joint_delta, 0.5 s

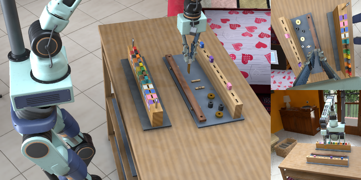R joints -4 32 -9 91 6 57 -97, 565 -25 190, 2 1 -100, -100 0 -2, 11. Torso joints 386. Base. Camera 57 -1341 1169, 17 76 -63, 97 -23 -1

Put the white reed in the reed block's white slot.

R504352495737476416495496 B500500500
